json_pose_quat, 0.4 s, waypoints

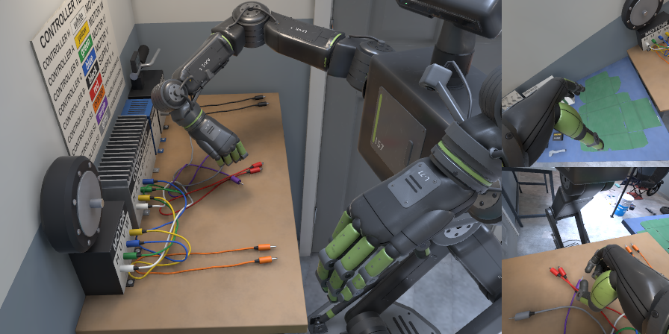R 362 -270 947, -28 -30 -91, -59 80 -8, 6, tips 18 31 106, 18 62 108, 7 43 74, -10 40 66, -21 39 60. L 330 334 1232, 0 0 -100, -100 0 0, 96, tips 15 12 123, 21 -106 124, 4 -106 125, -13 -107 122, -28 -104 102. Base. Camera 540 620 1634, -19 -76 -63, -96 26 -2
{"right": {"position": [0.362, -0.270, 0.947], "rotation": [0.184, 0.299, -0.931, 0.104], "gripper": 0.006, "thumb": [0.018, 0.031, 0.106], "index": [0.018, 0.062, 0.108], "middle": [0.007, 0.043, 0.074], "ring": [-0.010, 0.040, 0.066], "little": [-0.021, 0.039, 0.060]}, "left": {"position": [0.330, 0.334, 1.232], "rotation": [0.002, 0.707, -0.707, 0.001], "gripper": 0.096, "thumb": [0.015, 0.012, 0.123], "index": [0.021, -0.106, 0.124], "middle": [0.004, -0.106, 0.125], "ring": [-0.013, -0.107, 0.122], "little": [-0.028, -0.104, 0.102]}, "base": [0.000, 0.000, 0.000]}

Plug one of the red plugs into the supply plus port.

{"right": {"position": [0.316, -0.298, 0.914], "rotation": [0.214, 0.148, -0.965, 0.036], "index": [0.018, 0.063, 0.108], "middle": [0.007, 0.043, 0.075], "little": [-0.021, 0.039, 0.059]}, "left": {"position": [0.328, 0.333, 1.233], "rotation": [0.001, 0.707, -0.707, 0.001]}}
